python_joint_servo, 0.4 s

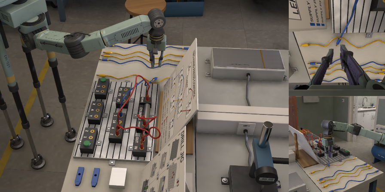R joints 9 107 -82 59 -77 104 110, 803 244 103, -2 3 -100, -83 -55 0, 20. Torso joints 575. Base. Camera 1672 -865 1199, -48 56 -68, 77 64 -2
arm.servo_j([0.155, 1.860, -1.436, 1.032, -1.348, 1.818, 1.917])
arm.gripper.move(0.020)
torso.move(0.575)
base.move(0.000, 0.000, 0.000)

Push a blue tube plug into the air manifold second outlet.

arm.servo_j([0.209, 1.838, -1.446, 1.095, -1.341, 1.779, 2.117])
arm.gripper.move(0.028)
